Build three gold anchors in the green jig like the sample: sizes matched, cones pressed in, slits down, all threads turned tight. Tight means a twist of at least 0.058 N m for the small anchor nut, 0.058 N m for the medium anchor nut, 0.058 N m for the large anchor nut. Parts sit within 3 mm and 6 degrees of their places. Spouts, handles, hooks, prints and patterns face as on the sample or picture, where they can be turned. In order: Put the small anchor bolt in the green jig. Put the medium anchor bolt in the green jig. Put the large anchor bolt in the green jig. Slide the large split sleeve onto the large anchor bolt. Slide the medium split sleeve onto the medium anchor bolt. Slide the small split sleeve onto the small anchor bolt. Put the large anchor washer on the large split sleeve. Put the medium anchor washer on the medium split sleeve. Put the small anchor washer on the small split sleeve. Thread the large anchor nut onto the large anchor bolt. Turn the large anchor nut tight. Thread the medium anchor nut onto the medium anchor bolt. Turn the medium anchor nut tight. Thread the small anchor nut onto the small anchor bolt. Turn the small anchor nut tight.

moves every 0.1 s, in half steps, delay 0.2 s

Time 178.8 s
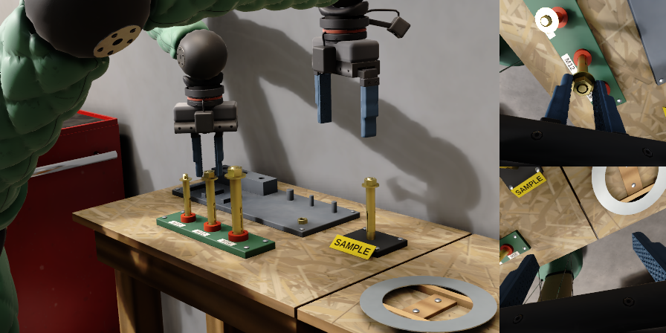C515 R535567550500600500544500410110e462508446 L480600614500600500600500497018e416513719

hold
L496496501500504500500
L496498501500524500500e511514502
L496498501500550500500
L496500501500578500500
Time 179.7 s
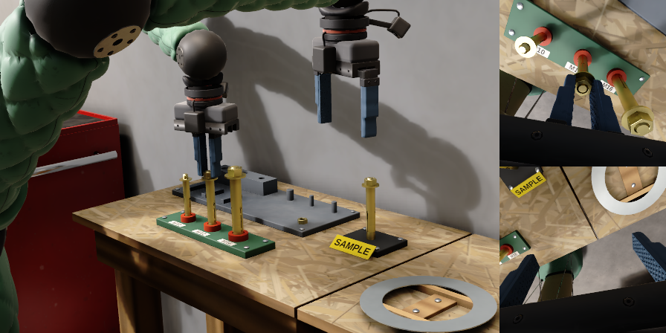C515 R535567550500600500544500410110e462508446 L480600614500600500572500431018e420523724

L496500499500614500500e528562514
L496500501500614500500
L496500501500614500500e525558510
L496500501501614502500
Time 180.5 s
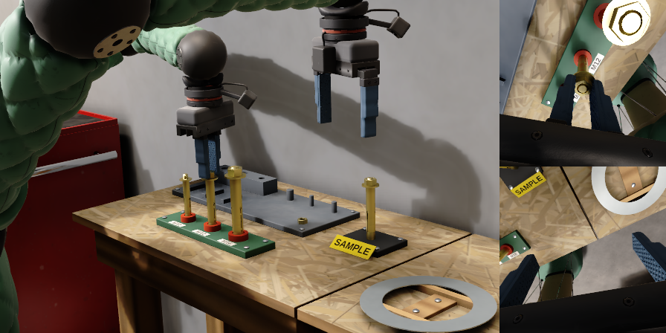C515 R535567550500600500544500410110e462508446 L480600614500600500427500431018e428545729

L496500501500612500500e520552502
L496500501500614500500
L496500501500614500500e517546500
L496500501500612500500
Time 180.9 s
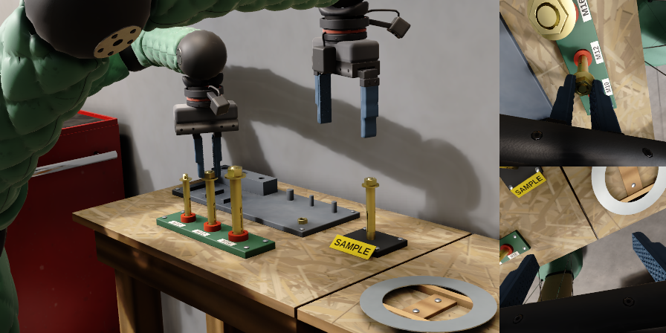C515 R535567550500600500544500410110e462508446 L480600614500600500400500506018e431554730

L496500501502612499500
L496500501502616499500e518546496
L498500501500614500500
L498500501500614500500
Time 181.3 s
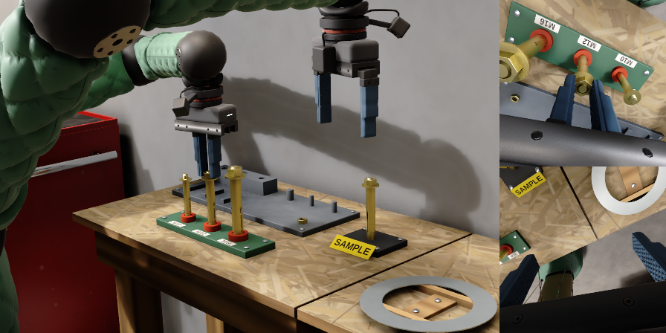C515 R535567550500600500544500410110e462508446 L479600614500600500435500576018e434562730

L496500501500612500500e513538495
L496498501500612500500
L498498501500608500500e513534494
L498498501500586500500e501498497
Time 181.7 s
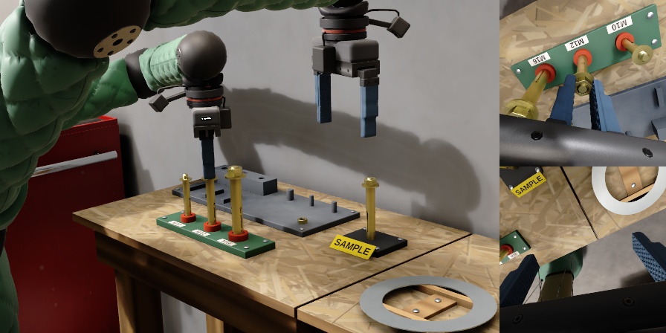C515 R535567550500600500544500410110e462508446 L479600614500600500512500599018e436569730

L496498501500560500500e494480502
L496498501500538500500
L498498501502526499500
L498498501500514500500
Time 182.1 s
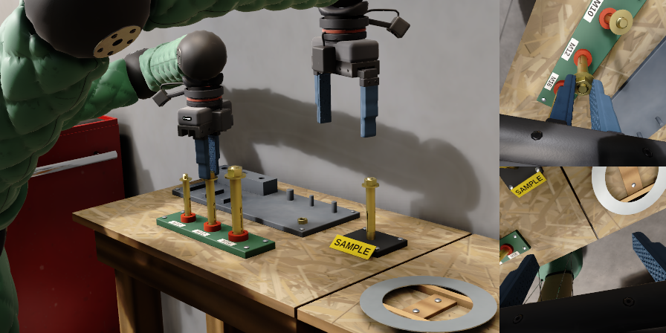C515 R535567550500600500544500410110e462508446 L479600614500600500556500583018e436568730

hold
hold
L496498501500500500510
hold
hold
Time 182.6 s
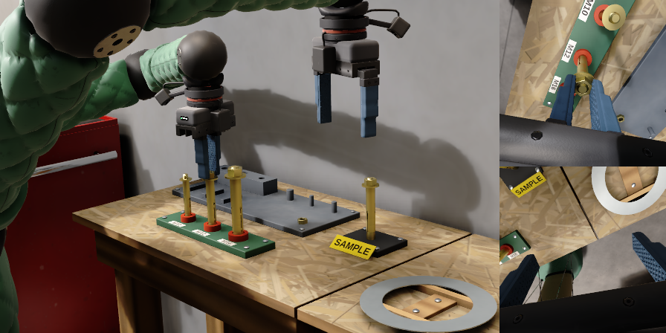C515 R535567550500600500544500410110e462508446 L480600614500600500561500579018e436569730

hold
hold
hold
L498478501
L500458500499494498506
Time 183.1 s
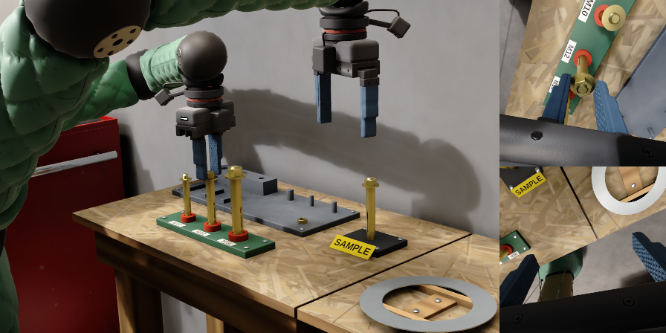C515 R535567550500600500544500410110e462508446 L479601614500600500561500579028e436569730

L509446501499462498500e495456493
L520448504500426500500
L540468505500406500500
L556496508500402500500e506474485
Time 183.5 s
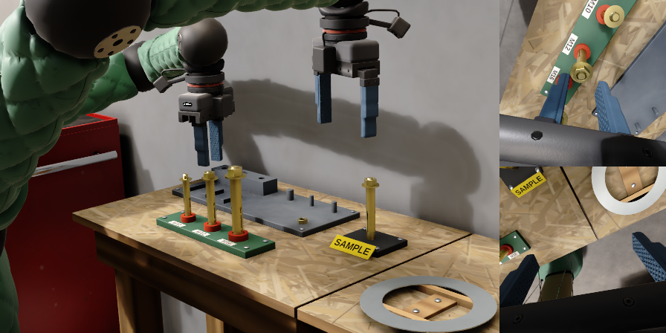C515 R535567550500600500544500410110e462508446 L482591615500600500538500593034e435560729

L565514509500400500500
L565520509500400500500
L564522507499400498500e514492480
L564522507499402498500e514490480
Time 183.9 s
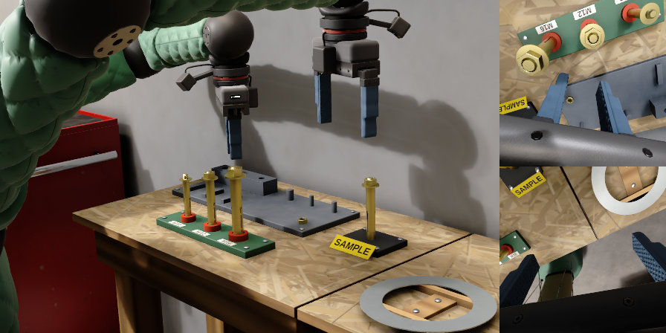C515 R535567550500600500544500410110e462508446 L495593616499600500468500595034e436555726

L563522510499400498500e517492477
L562526508500400500500e519496476
L560532509500398500500e522500473
L553540507499400498500e521504476
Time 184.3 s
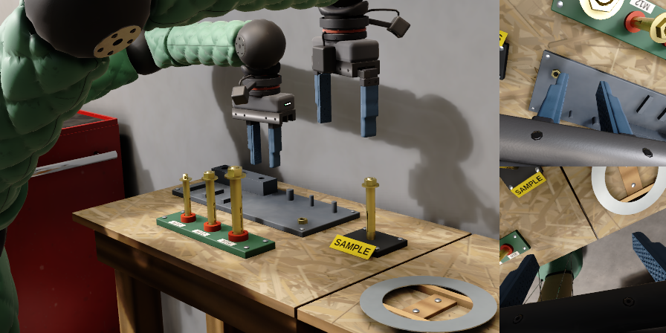C515 R535567550500600500544500410110e462508446 L509599618500600500414500550034e438552722

L543548508501400497500e519508481
L534554505502400499500e519510481
L525560504499400498500e519516483
L516560503499406498500e515518488
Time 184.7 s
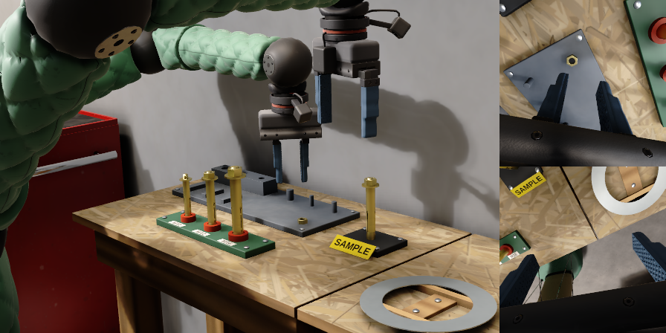C515 R535567550500600500544500410110e462508446 L519609619500600500402500481034e441552719

L505548502499434498500e512516492
L500534500500458500500
L498514501500480500500
hold
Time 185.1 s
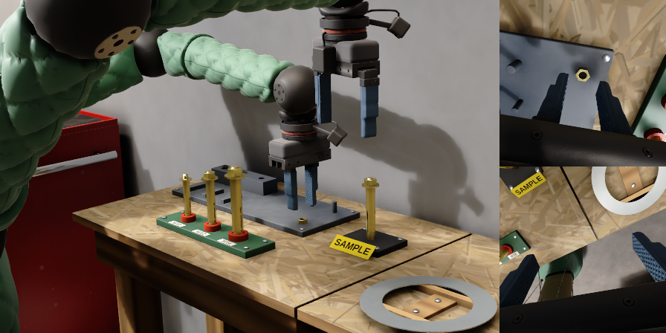C515 R535567550500600500544500410110e462508446 L521620619500600500424500435034e442554718

hold
hold
hold
L496510501500502500500
L496522501
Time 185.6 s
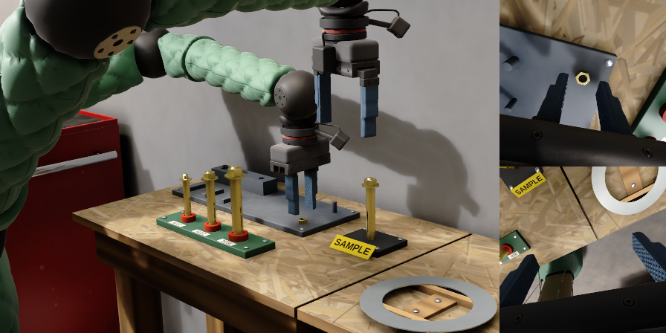C515 R535567550500600500544500410110e462508446 L521620619500600500426500433034e442554718

L496526501500502500500
L498518501
hold
hold
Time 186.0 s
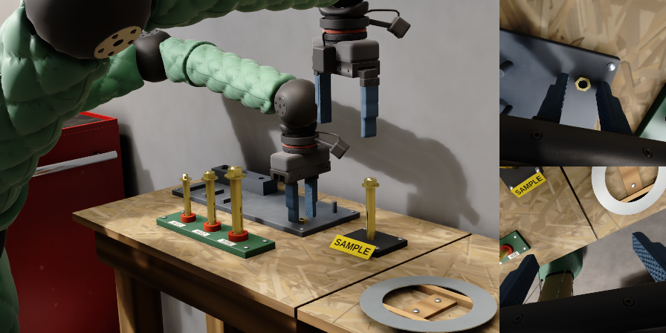C515 R535567550500600500544500410110e462508446 L521625619500600500425500434034e443557718

L496496501499502498466
hold
hold
hold
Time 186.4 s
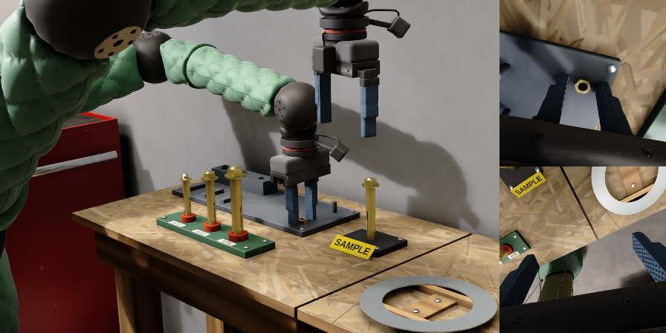C515 R535567550500600500544500410110e462508446 L521626619501600500424501435033e443557718

hold
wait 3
L494476500500480500500
L486454503500458500500e494472496
L460440507498430501500e479454507
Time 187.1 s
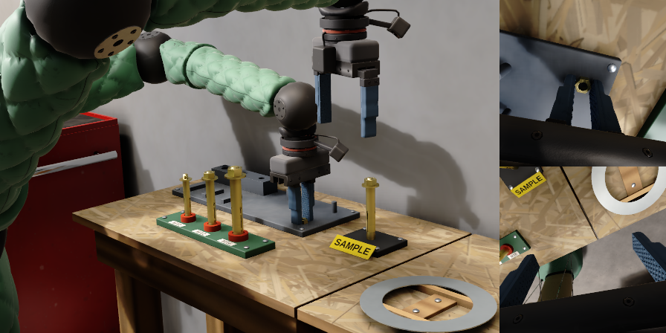C515 R535567550500600500544500410110e462508446 L521626619501600500425501434018e443557718

L434442512498412501500e464448519
L416444514500398500500e454446527
L412452516500396500500e452446525
L408454515498392501500e445440525
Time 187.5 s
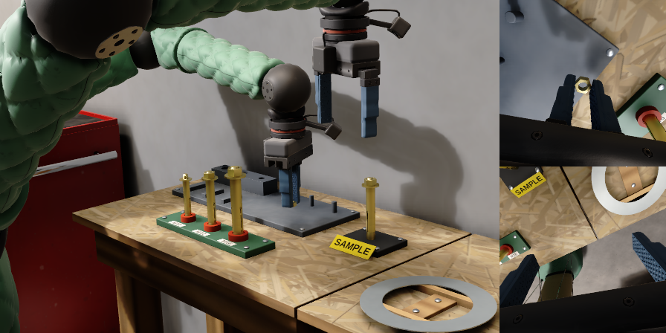C515 R535567550500600500544500410110e462508446 L512615621501600500468500405018e435544722

L408456515499394503500e442438522
L406452516499392503500e437436520
L406452516501392502500e434434517
L407452518500390500500e427432515
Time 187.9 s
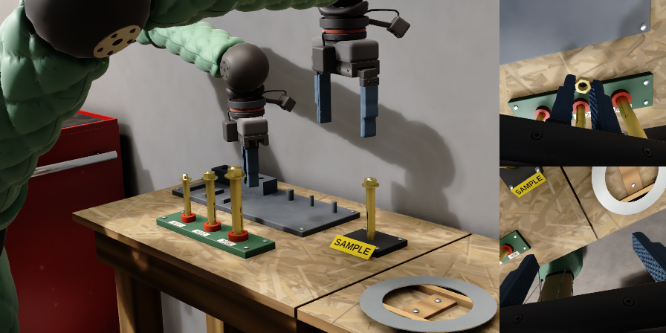C515 R535567550500600500544500410110e462508446 L494605624501600500544500410018e421530728

L404454516500390500500e423430510
L414470515498402501500e432442507
L431488514498416501500e448458503
L458510508501438502500e476478498
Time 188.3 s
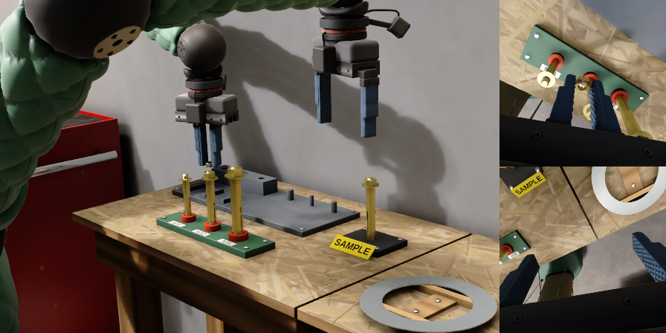C515 R535567550500600500544500410110e462508446 L475596627501600500594499466018e404515730

L482524504501462502500e500494494
L496522501500482500500
hold
hold
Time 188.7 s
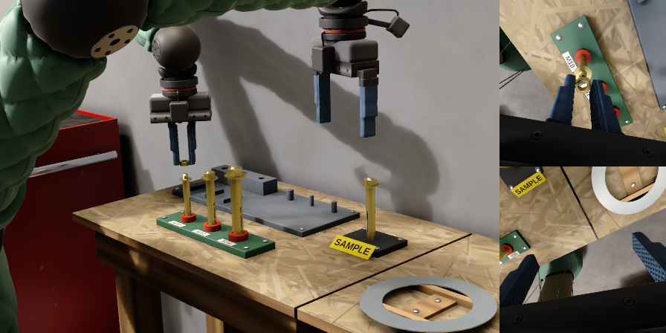C515 R535567550500600500544500410110e462508446 L467599628500600500600500504018e400511730

L494496500
hold
hold
L498500501500492500500
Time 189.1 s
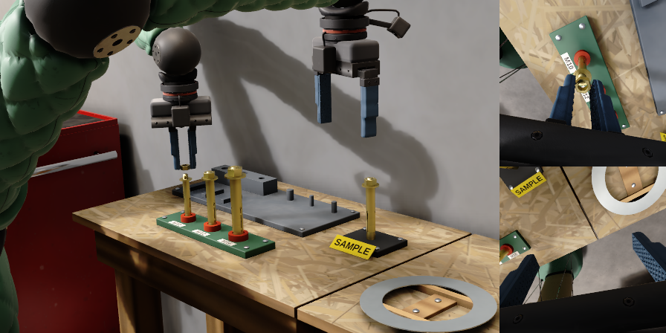C515 R535567550500600500544500410110e462508446 L467600629500600500600500506018e400511730

L497504499500486500500
L497506499500484500500
L497506499500484500500
L496506501500486500500
